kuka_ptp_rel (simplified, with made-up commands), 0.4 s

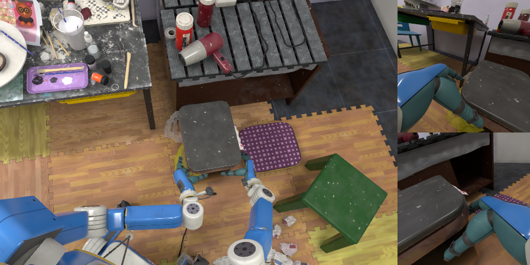R joints 56 18 -115 22 -141 -33 -49, 666 -72 277, -9 81 -57, 98 -1 -17, 96, tips 15 -12 123, 21 106 124, 4 106 125. L joints 17 -1 -49 78 133 96 -23, 541 42 351, 76 0 -64, -1 -100 0, 72, tips 15 12 123, 16 -106 124, 6 -43 75. Torso joints 214. Base. Camera 269 -63 1514, 33 13 -94, 56 -82 8

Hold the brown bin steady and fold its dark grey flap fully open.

R: PTP_REL {A1 -0.04, A2 -0.35, A3 0.11, A4 0.02, A5 0.08, A6 0.37, A7 -0.16}
R: SET_thumb({thumb_x 0.0, thumb_y 2.5, thumb_z 0.5})
R: SET_index({index_x 0.0, index_y -2.5, index_z 0.5})
R: SET_middle({middle_x 0.0, middle_y -3.0, middle_z 0.0})
L: PTP_REL {A1 0.54, A2 -0.23, A3 0.54, A4 -0.96, A5 0.16, A6 -0.60, A7 0.04}
L: GRIP(69.9)
L: SET_thumb({thumb_x 0.0, thumb_y -2.4, thumb_z 0.4})
L: SET_index({index_x -0.2, index_y 2.6, index_z 0.2})
